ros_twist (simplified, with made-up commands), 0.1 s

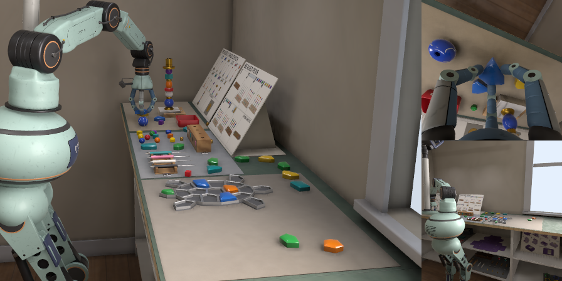R 308 597 846, 0 -1 -100, 9 100 -1, 37, tips 0 -26 146, 23 13 146, -23 13 146. Base. Camera 277 -1790 1362, 13 96 -26, 99 -13 2

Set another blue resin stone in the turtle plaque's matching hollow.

twist: {linear: {x: 0.033, y: -0.126, z: 0.086}, angular: {x: 0.00, y: 0.00, z: -0.24}}
gripper: {position: 0.022}
thumb: {thumb_x: 0.000, thumb_y: 0.000, thumb_z: 0.000}
index: {index_x: 0.000, index_y: 0.000, index_z: 0.000}
middle: {middle_x: 0.000, middle_y: 0.000, middle_z: 0.000}
cmd_vel: {linear: {x: 0.000, y: 0.000}, angular: {z: 0.00}}
